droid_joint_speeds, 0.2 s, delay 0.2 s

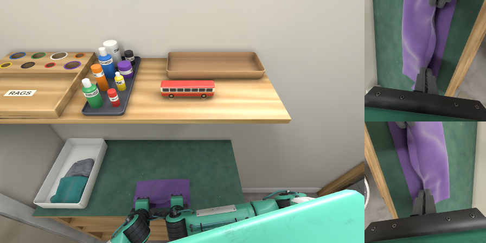R joints 19 23 -85 102 -19 -84 9, 386 -59 867, 63 -12 -77, 75 -16 64, 3. L joints -3 24 -54 105 -20 -58 -35, 406 73 869, 63 -12 -77, -75 16 -64, 3. Torso joints 901. Base. Camera 129 -18 1690, 64 -16 -75, -24 -97 0

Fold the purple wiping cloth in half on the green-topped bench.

[0.00, 0.00, -0.01, 0.00, -0.03, -0.01, 0.01, 0.95, -0.01, 0.00, 0.00, -0.01, -0.03, 0.02, 0.02, 0.95, 0.000, 0.000, 0.000, 0.00]
